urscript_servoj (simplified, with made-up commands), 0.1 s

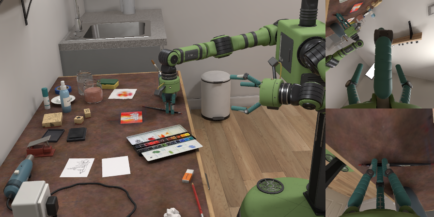R joints 82 -9 -70 31 -113 93 -52, 598 10 13, 0 0 -100, 100 0 0, 14. L joints -37 49 62 124 121 -48 137, 411 382 237, 85 -52 -7, 52 85 1, 102. Torso joints 572. Camera 654 1525 683, -1 -92 -40, -100 3 -4
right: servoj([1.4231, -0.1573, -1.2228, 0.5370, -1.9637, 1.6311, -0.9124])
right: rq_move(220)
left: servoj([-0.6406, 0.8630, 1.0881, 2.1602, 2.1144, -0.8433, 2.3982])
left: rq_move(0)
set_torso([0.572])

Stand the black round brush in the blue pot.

right: servoj([1.4717, -0.1063, -1.1838, 0.6237, -1.9254, 1.6961, -0.8569])
right: rq_move(255)
left: servoj([-0.6066, 0.8736, 1.0443, 2.1423, 2.0896, -0.8418, 2.2960])
